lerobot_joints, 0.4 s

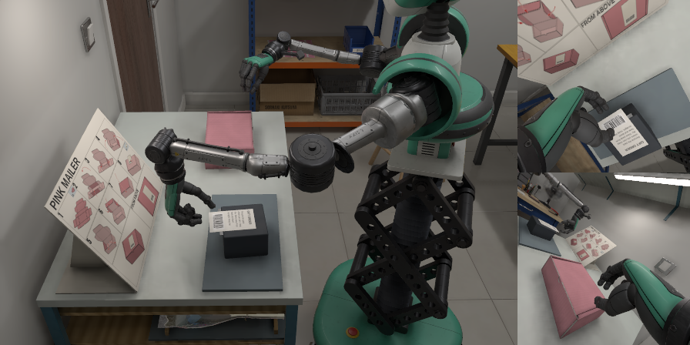R joints 44 36 -29 76 108 -64 -66, 578 -132 161, 18 53 -83, 27 78 56, 20, tips 15 29 125, 24 64 125, 6 65 125, -10 40 66, -22 39 60. L joints 69 58 -60 57 79 -101 25, 461 455 116, -66 -36 -66, -58 -31 75, 37, tips 15 -21 124, 24 -72 125, 6 -73 125, -10 -40 66, -21 -39 60. Torso joints 306. Base. Camera -5 1266 901, 30 -76 -58, -93 -37 0
{"right_j1.pos": 44.4, "right_j2.pos": 35.9, "right_j3.pos": -29.0, "right_j4.pos": 76.1, "right_j5.pos": 108.5, "right_j6.pos": -63.9, "right_j7.pos": -66.5, "right_grip.pos": 21, "right_thumb_x.pos": 15.2, "right_thumb_y.pos": 29.2, "right_thumb_z.pos": 124.6, "right_index_x.pos": 23.6, "right_index_y.pos": 64.4, "right_index_z.pos": 125.1, "right_middle_x.pos": 6.1, "right_middle_y.pos": 64.5, "right_middle_z.pos": 125.0, "right_ring_x.pos": -9.7, "right_ring_y.pos": 40.1, "right_ring_z.pos": 66.2, "right_little_x.pos": -21.6, "right_little_y.pos": 39.0, "right_little_z.pos": 59.6, "left_j1.pos": 69.3, "left_j2.pos": 57.8, "left_j3.pos": -59.7, "left_j4.pos": 57.3, "left_j5.pos": 79.4, "left_j6.pos": -101.3, "left_j7.pos": 25.1, "left_grip.pos": 38, "left_thumb_x.pos": 14.6, "left_thumb_y.pos": -21.0, "left_thumb_z.pos": 124.5, "left_index_x.pos": 23.6, "left_index_y.pos": -72.2, "left_index_z.pos": 125.4, "left_middle_x.pos": 6.4, "left_middle_y.pos": -72.7, "left_middle_z.pos": 124.8, "left_ring_x.pos": -9.5, "left_ring_y.pos": -40.4, "left_ring_z.pos": 66.0, "left_little_x.pos": -20.9, "left_little_y.pos": -38.8, "left_little_z.pos": 59.7, "t1.pos": 306.1, "forward.pos": 0.0, "left.pos": 0.0, "turn_left.pos": 0.0}

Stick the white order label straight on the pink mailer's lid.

{"right_j1.pos": 44.4, "right_j2.pos": 35.9, "right_j3.pos": -29.0, "right_j4.pos": 76.0, "right_j5.pos": 108.5, "right_j6.pos": -63.9, "right_j7.pos": -66.5, "right_grip.pos": 22, "right_thumb_x.pos": 15.3, "right_thumb_y.pos": 28.5, "right_thumb_z.pos": 124.3, "right_index_x.pos": 24.0, "right_index_y.pos": 64.5, "right_index_z.pos": 125.2, "right_middle_x.pos": 6.0, "right_middle_y.pos": 64.2, "right_middle_z.pos": 125.2, "right_ring_x.pos": -9.8, "right_ring_y.pos": 40.2, "right_ring_z.pos": 66.1, "right_little_x.pos": -21.3, "right_little_y.pos": 39.0, "right_little_z.pos": 59.0, "left_j1.pos": 67.5, "left_j2.pos": 54.6, "left_j3.pos": -60.3, "left_j4.pos": 51.7, "left_j5.pos": 79.9, "left_j6.pos": -101.8, "left_j7.pos": 22.7, "left_grip.pos": 38, "left_thumb_x.pos": 14.5, "left_thumb_y.pos": -21.0, "left_thumb_z.pos": 124.5, "left_index_x.pos": 23.6, "left_index_y.pos": -71.6, "left_index_z.pos": 125.4, "left_middle_x.pos": 6.5, "left_middle_y.pos": -72.7, "left_middle_z.pos": 124.9, "left_ring_x.pos": -9.6, "left_ring_y.pos": -40.6, "left_ring_z.pos": 65.3, "left_little_x.pos": -20.7, "left_little_y.pos": -38.8, "left_little_z.pos": 59.7, "t1.pos": 306.1, "forward.pos": 0.1, "left.pos": -0.1, "turn_left.pos": 0.0}
